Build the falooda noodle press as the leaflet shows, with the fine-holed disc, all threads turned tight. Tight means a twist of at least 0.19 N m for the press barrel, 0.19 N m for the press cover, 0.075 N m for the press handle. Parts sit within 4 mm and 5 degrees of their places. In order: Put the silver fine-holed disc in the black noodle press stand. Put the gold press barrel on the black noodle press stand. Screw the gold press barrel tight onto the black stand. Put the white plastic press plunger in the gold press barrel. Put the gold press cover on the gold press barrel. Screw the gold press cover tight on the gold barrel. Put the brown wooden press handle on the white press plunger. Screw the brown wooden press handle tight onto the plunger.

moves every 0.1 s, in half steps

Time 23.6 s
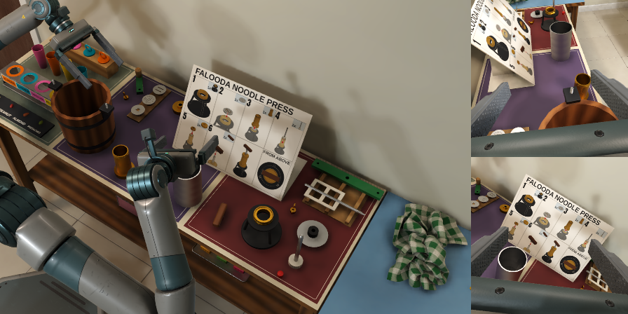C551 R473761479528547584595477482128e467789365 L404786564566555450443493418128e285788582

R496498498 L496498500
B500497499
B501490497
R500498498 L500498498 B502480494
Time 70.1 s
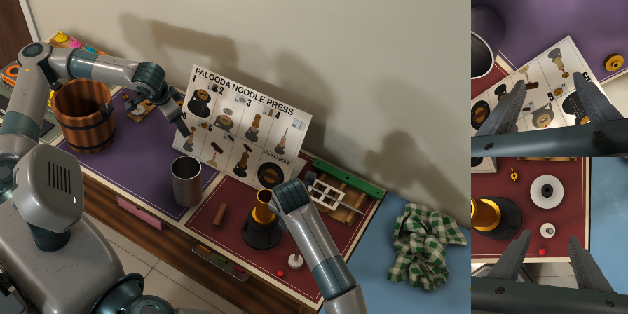C551 R545811440520596522575499434060e562776352 L459808536522594525442492581075e362756542

L422528606496450492500
L426532608496450492504
L434536610498452492500
L442540612496454494500
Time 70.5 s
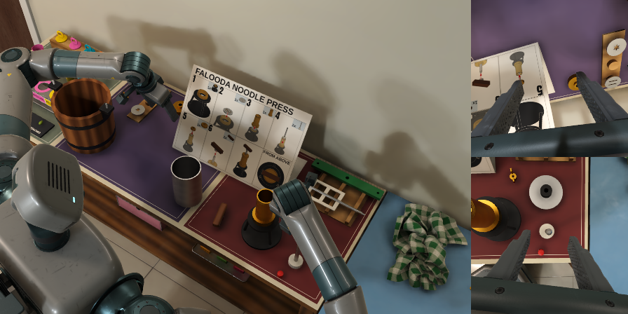C551 R546811440520595522575500434060e562776351 L447813553519594528422497562084e348759540

L452546610488454498500
L464552608478456504500
L482558604470460508500
L500562596466462510500
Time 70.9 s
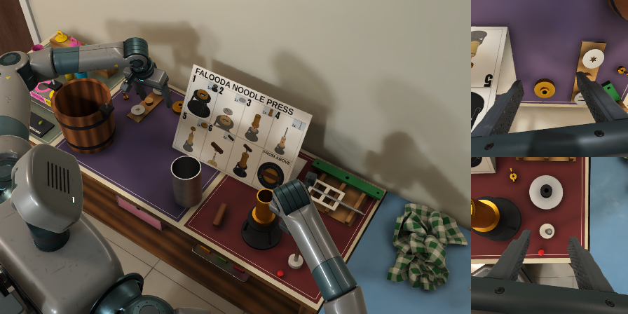C551 R545811440520595522575500434060e562776351 L438824576511597521406503535084e349762540

L522562584468466510500
L538560572474470510500
R498498498 L556560560480474508500
L570560550486480506500
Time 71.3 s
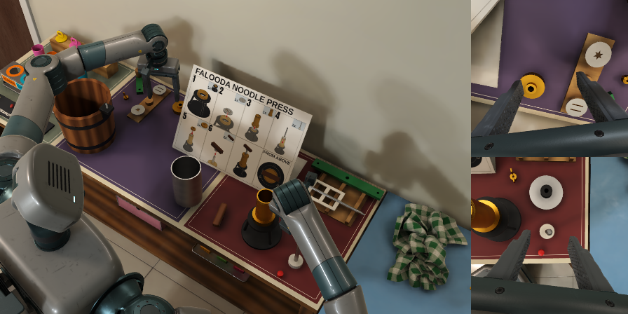C551 R546811440520595522575499434060e562776351 L443835590502600503401502515084e370767542

L572552538492488504500
L562538524498494502500
L540522510
L520508502
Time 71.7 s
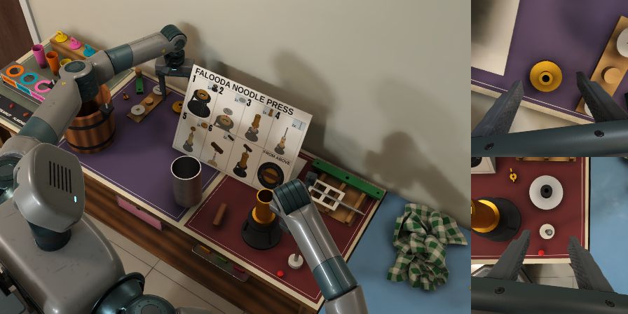C551 R546811440520595522575500434060e562776351 L454843596500600499400500509084e390770540

hold
hold
hold
hold
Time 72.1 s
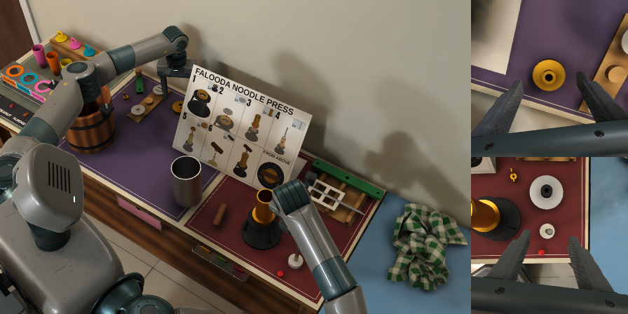C551 R545811440520595522575500434060e562776351 L455844596500600500400501509084e391770540

hold
R502512502e502494496 L500506496
R504528506e502490494 L498520496
R508546508e500500492 L498536494
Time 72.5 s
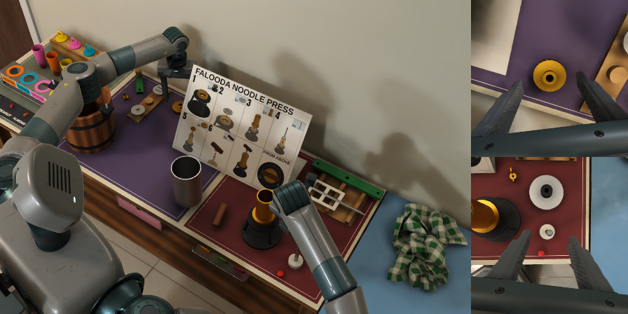C551 R546813440520596522575500434060e562775351 L455845596501600500400501510084e391771540

R512554512e496518498 L498546496
R510554510 L500544496
R508544508 L498536496
R504526504 L498520498
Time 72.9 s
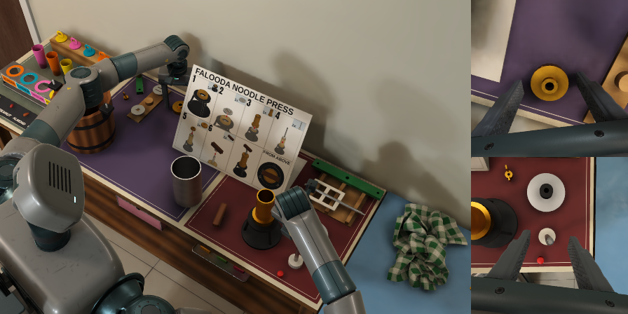C551 R548823442520596522575500434060e561779350 L455853596500600500400500510084e392775539

hold
R498502500500500500500
hold
hold
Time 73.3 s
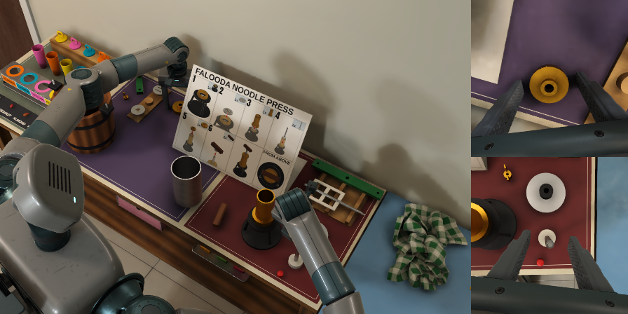C551 R548824443520596522575500434060e561779350 L455854596501600500400501510084e392775538

R500498498
hold
R500496498500500500460 L500496496500500500460
R498498498500500500460 L500496496500500500460
R498498498500500500460 L500496496500500500460
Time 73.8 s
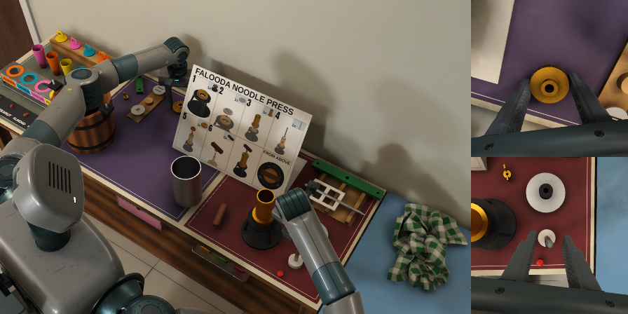C551 R548824443520596522575499434025e561779350 L455854596500600500400500510057e392775538

R498498498500500500475 L498498498500500500490
L498498498500500500490
L498498498500500500490
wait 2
R498490500 L498490498
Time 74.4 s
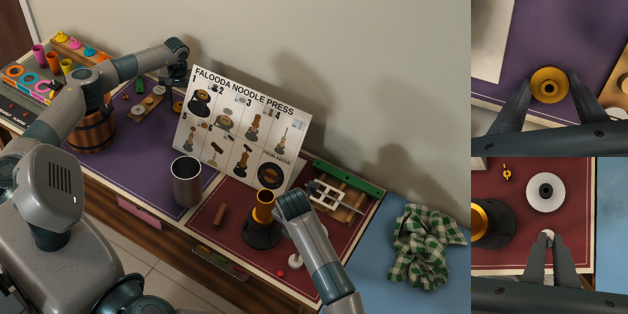C551 R548824443520596522575499434011e561779350 L455854596500600500400500510057e392775538

R498476500 L498476498
R498450500502500498500 L496452498502498500500
R498418502502498494500 L492428498504494498500
R492396510502492492500e512434528 L478414496506486496500
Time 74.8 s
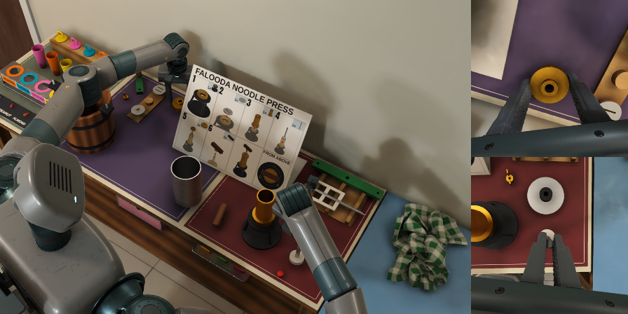C551 R548817443521595522575499434011e562776351 L455848596500600501400500508057e390772540

R484390520500488492500e512418540 L456414490512476492500
R478392530500484494500e510404542 L440422480516468490500
R474398536498480496500e504406546 L436430464520462486500e360472506
R474400536498478496500 L442434450522458482500
